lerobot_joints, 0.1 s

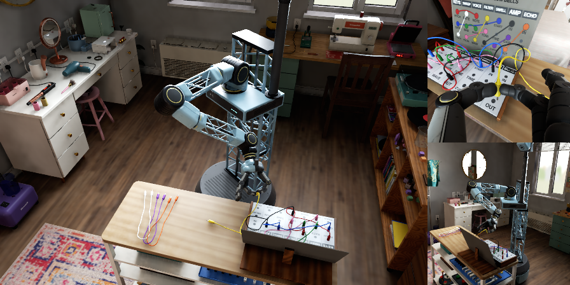R joints -9 82 50 138 0 -73 28, 342 540 154, 40 76 -51, 89 -46 0, 3, tips 0 -15 158, 30 95 176, 0 11 160, -30 95 176. Torso joints 613. Base. Camera 1189 1318 1410, -46 -62 -63, -80 60 0
{"j1.pos": -9.1, "j2.pos": 81.9, "j3.pos": 50.3, "j4.pos": 137.5, "j5.pos": 0.2, "j6.pos": -73.4, "j7.pos": 27.8, "grip.pos": 2, "thumb_x.pos": 0.0, "thumb_y.pos": -15.2, "thumb_z.pos": 157.9, "index_x.pos": 30.3, "index_y.pos": 94.6, "index_z.pos": 175.9, "middle_x.pos": 0.0, "middle_y.pos": 11.1, "middle_z.pos": 160.5, "ring_x.pos": -30.3, "ring_y.pos": 95.0, "ring_z.pos": 175.7, "t1.pos": 612.8, "forward.pos": 0.0, "left.pos": 0.0, "turn_left.pos": 0.0}

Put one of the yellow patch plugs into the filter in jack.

{"j1.pos": -9.6, "j2.pos": 89.1, "j3.pos": 45.0, "j4.pos": 135.5, "j5.pos": -17.8, "j6.pos": -83.1, "j7.pos": 29.8, "grip.pos": 0, "thumb_x.pos": 0.0, "thumb_y.pos": 0.8, "thumb_z.pos": 147.9, "index_x.pos": 30.3, "index_y.pos": 94.6, "index_z.pos": 175.9, "middle_x.pos": 0.0, "middle_y.pos": -15.9, "middle_z.pos": 139.5, "ring_x.pos": -30.3, "ring_y.pos": 94.8, "ring_z.pos": 175.9, "t1.pos": 612.8, "forward.pos": 0.0, "left.pos": 0.0, "turn_left.pos": 0.0}
